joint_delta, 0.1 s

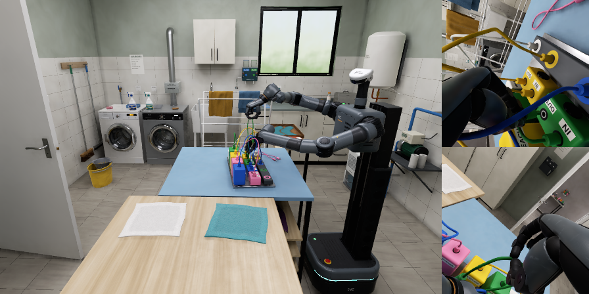R joints 94 48 -69 89 62 -74 60, 709 -50 350, 16 0 -99, 98 7 16, 0, tips 18 36 108, 24 51 109, 6 45 63, -14 43 56. L joints 67 26 -52 56 -96 47 108, 706 -67 126, 54 -2 -84, 1 100 -2, 0, tips 16 -37 125, 23 -47 124, 6 -49 126, -13 -47 121. Torso joints 704. Base. Camera 956 1526 736, -4 -94 -34, -100 4 0

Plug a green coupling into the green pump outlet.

R500499500500500500500501t501512494i499488492m500500500r500500500 L495505501506501499498500t502487496i500505498m500505498r500500500 B500500500
